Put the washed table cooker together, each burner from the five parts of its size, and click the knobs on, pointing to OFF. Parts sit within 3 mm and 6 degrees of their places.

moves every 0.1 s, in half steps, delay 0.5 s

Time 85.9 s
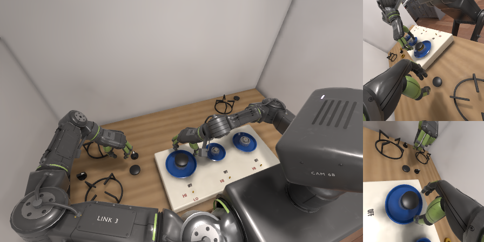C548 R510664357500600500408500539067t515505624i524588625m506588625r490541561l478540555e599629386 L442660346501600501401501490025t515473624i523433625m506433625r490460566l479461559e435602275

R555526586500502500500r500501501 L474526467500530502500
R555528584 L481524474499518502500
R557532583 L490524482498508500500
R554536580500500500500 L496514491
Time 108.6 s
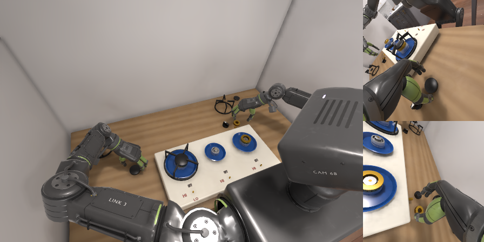C548 R585677418499600499403500526056t515511625i524582626m506582625r490540566l479539560e668624367 L452685349500600500401500514068t515495624i524412626m506412626r490460566l479460559e436609288

R500502500
hold
hold
R501510498
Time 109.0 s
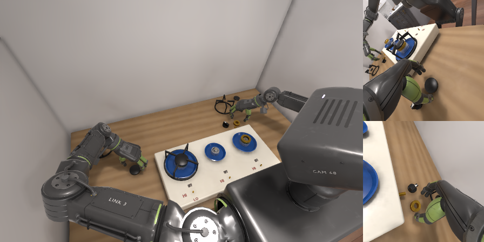C548 R585686426500600499408500539056t515511625i524582626m506582625r490540566l479539560e665628369 L452685349500600500401500514068t515495624i524412626m506412626r490460566l479460559e436609288

R501524498
R499532496
R500530498t500506500i500494500m500494500e493506504
R501520498t500512500i500488500m500488500
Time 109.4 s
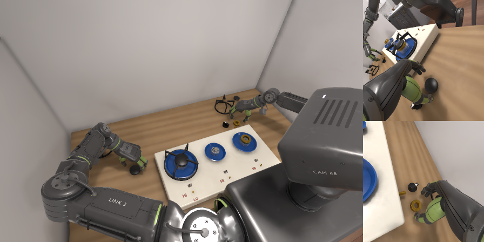C548 R585687427500600499408500539056t515511625i524582626m506582625r490540566l479539560e665629369 L452685349500600500401500514068t515495624i524412626m506412626r490460566l479460559e436609288

R501510498i500488500m500488500
R501506498t500511500i500488500m500488500
Rt500501500i500494500m500495500
Rt500501499i500499499m500499499
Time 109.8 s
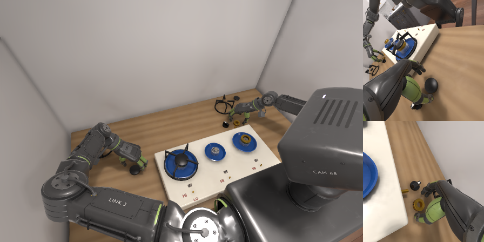C548 R585692426500600499408500539056t515511625i524582626m506582625r490540566l479539560e664631369 L452685349500600500401500514068t515495624i524412626m506412626r490460566l479460559e436609288

Rt500508498i499498499m500498498r500500498l500500498
Rt501515497i499496499m500496498r500500497
Rt501515497i499494499m500494498l501500497
Rt501514497i499492498m500493498r500500497l501501497
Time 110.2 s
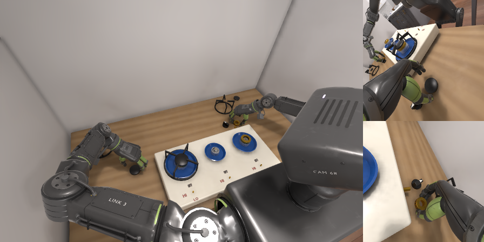C548 R585695426500600499408500539033t515521625i524569626m506569626r490540566l479539560e664631370 L452685349500600500401500514068t515495624i524412626m506412626r490460566l479460559e436609288

Rt501514497m500492498r500500497
R500494498l501500498
R500478498r500500497l500500498
R501460498
R499444494r500501497l500500498
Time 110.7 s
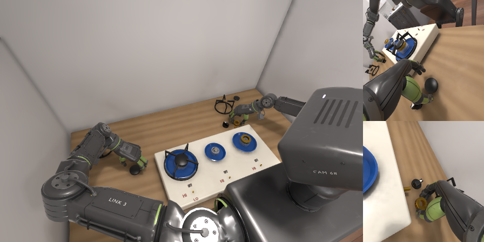C548 R585696426500600499408500539031t515523624i524569626m506569625r490540563l479539557e663631370 L452685349500600500401500514068t515495624i524412626m506412626r490460566l479460559e436609288

R495438487500498500500
R480436468500494500500r500501498l500501498
R465440447500492500500
R453446431502492500500
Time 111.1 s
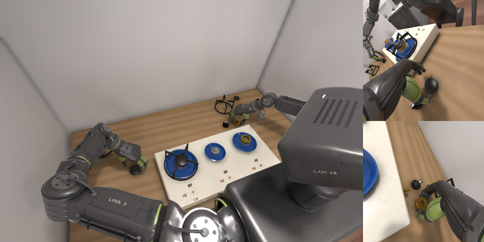C548 R585693426500600499408500539031t515522624i524569625m506569625r490540560l479540554e664631370 L452685349500600500401500514068t515495624i524412626m506412626r490460566l479460559e436609288

R448452420500490500500m500494498r499501499l500501499
R445460416500488500500
R445466414500486500500e481490517
R443470415500486500500r500502499
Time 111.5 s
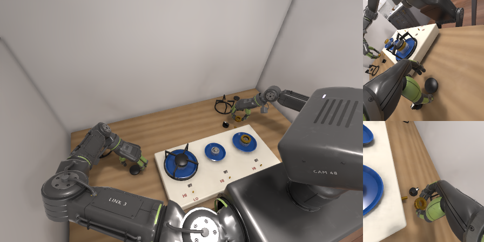C548 R582681422500600499407500536031t515522624i524569625m506568625r490541557l479540552e665627369 L452685349500600500401500514068t515495624i524412626m506412626r490460566l479460559e436609288

R442472413498486500500
R442476413498488500500
R442480413500490502500
R442486413500492502500
